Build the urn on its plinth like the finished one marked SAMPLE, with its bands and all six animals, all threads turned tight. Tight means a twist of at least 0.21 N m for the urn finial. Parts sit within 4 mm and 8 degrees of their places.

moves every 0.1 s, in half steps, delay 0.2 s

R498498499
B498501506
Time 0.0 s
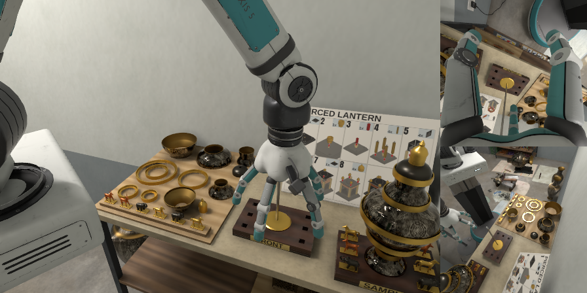C529 R526600363500600500441500581158t500410647i585472647m553573647r447573647l415472647e462460345

B492505520
B484509538
B477512553
B473513561
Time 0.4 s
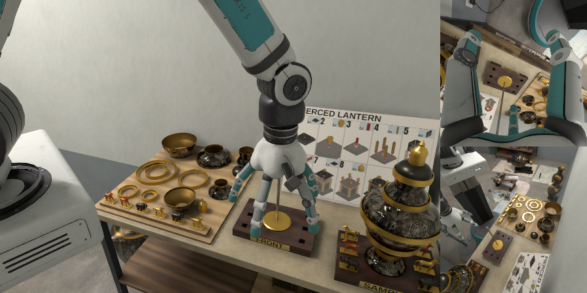C529 R521600370500600500436500577158t500410647i585472647m553573647r447573647l415472647e456460348

B473513561
B477512554
B483509541
B491505522
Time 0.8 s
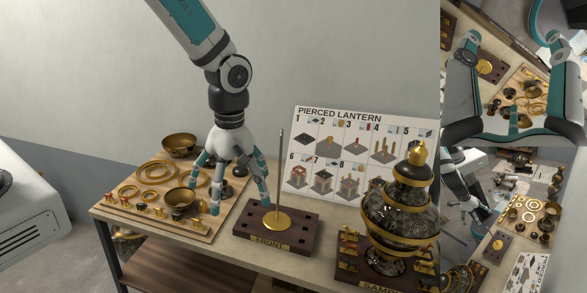C529 R498600386500600500424500565158t500410647i585472647m553573647r447573647l415472647e440460354

B501499511
B513492516
B525485532
B535480545
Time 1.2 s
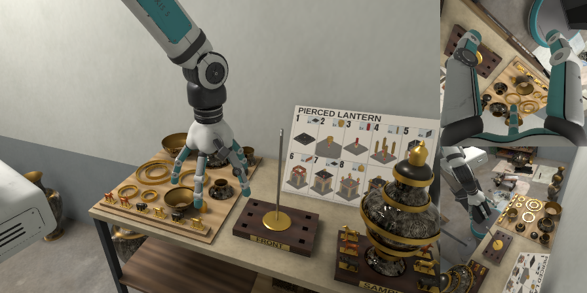C529 R493600392500600500420500560158t500410647i585472647m553573647r447573647l415472647e437460356

R504502502 B542476553
B543476556
B540477553
B533481545
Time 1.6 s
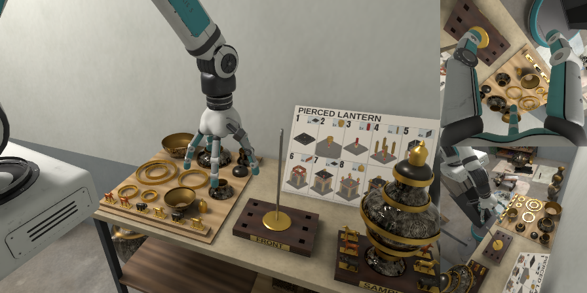C529 R500600415500600500412500548158t500410647i585472647m553573647r447573647l415472647e449460371

B523487532
B511494515
hold
hold
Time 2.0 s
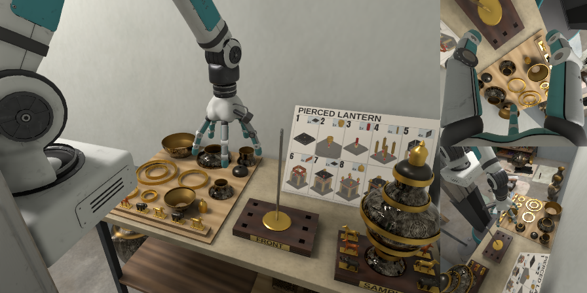C529 R501600430500600500408500539158t500410647i585472647m553573647r447573647l415472647e454460381

hold
hold
hold
hold
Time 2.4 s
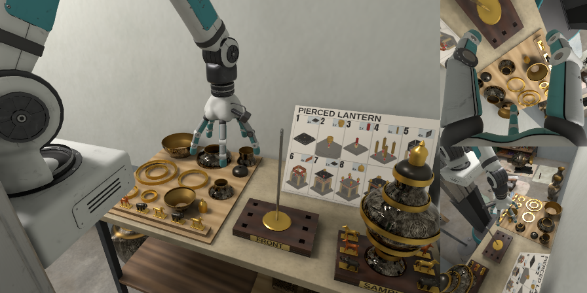C529 R500600429500600500408500539158t500410647i585472647m553573647r447573647l415472647e454460381

hold
hold
R499502498
R499512498e501514502
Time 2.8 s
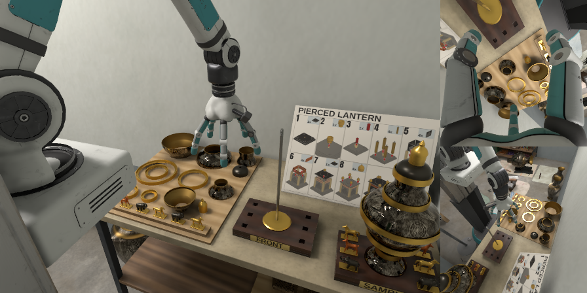C529 R501600430500600500408500539158t500410647i585472647m553573647r447573647l415472647e455460381

R499526498e500528500
R499540498e501540502
R501550497e504546505
R501548497e504546505
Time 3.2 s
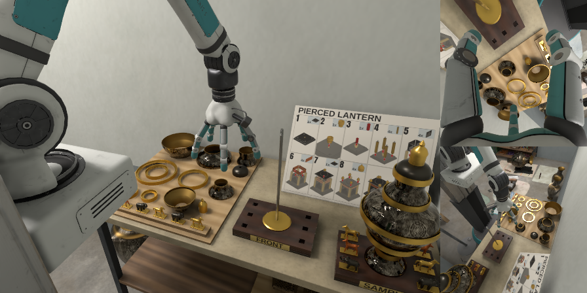C529 R501606430500600500408500539158t500410647i585472647m553573647r447573647l415472647e455465382

R501540497e501542502
R499536498e499538498
R499536498e499540498
R499540498e500542500
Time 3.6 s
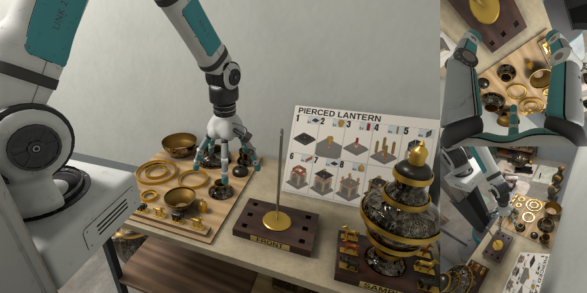C529 R501615430500600500408500539158t500410647i585472647m553573647r447573647l415472647e456475382

R499538498e500542500
R499530498e496538495
R499514498e495524494
hold
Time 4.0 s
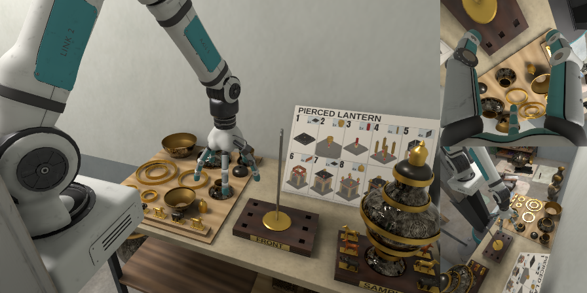C529 R501624430500600500408500539158t500410647i585472647m553573647r447573647l415472647e455483382

hold
hold
hold
hold
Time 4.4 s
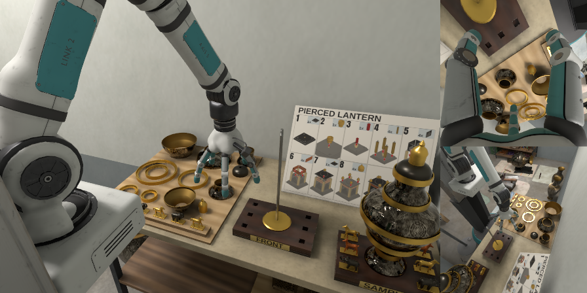C529 R501624430500600500408500539158t500410647i585472647m553573647r447573647l415472647e455484381

Rt500497498i503499498m502503498r498503498l497499498
Rt500488493i512496494m507510494r493510494l488496494
Rt500479486i521493487m513517487r487517487l479493487
Rt500477483i523493484m514520484r486520484l477493484
Ri517495487m511515487r489515487l483494487
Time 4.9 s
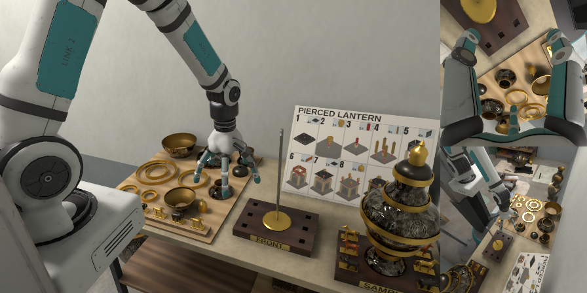C529 R501624430500600500408500539158t500403643i592470644m556578644r444578644l408470644e455484381

Ri510497492l490497492
Rt500497497
hold
Rt500501500i499500500m500499500r500499500l501500500
